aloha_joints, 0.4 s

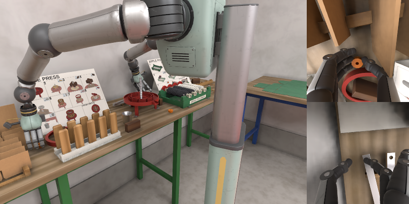R joints 76 28 -133 19 -62 23 -65, 606 -585 37, -7 -29 -96, -94 34 -3, 28, tips 0 -24 145, 23 101 130, 0 22 147, -23 101 131. L joints 83 21 -126 48 -56 19 -90, 655 287 21, 0 1 -100, 82 -57 -1, 19, tips 0 18 145, 23 -13 145, 0 -19 147, -23 -17 146. Torso joints 831. Base. Camera -154 772 499, 40 -85 -34, -90 -43 -1
[1.454, 0.358, -2.191, 0.840, -0.983, 0.324, -1.564, 0.15, 0.000, 0.018, 0.145, 0.023, -0.013, 0.145, 0.000, -0.019, 0.147, -0.023, -0.017, 0.146, 1.327, 0.491, -2.319, 0.337, -1.076, 0.403, -1.126, 0.22, 0.000, -0.024, 0.145, 0.023, 0.101, 0.130, 0.000, 0.022, 0.147, -0.023, 0.101, 0.131, 0.831, 0.000, 0.000, 0.000]

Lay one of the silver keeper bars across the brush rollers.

[1.453, 0.359, -2.191, 0.840, -0.982, 0.324, -1.564, 0.03, 0.000, 0.009, 0.142, 0.023, -0.013, 0.145, 0.000, -0.010, 0.144, -0.023, -0.009, 0.143, 1.419, 0.698, -2.045, 0.659, -1.153, 0.185, -1.214, 0.22, 0.000, -0.024, 0.145, 0.023, 0.103, 0.129, 0.000, 0.022, 0.146, -0.023, 0.103, 0.129, 0.831, 0.000, 0.000, 0.000]
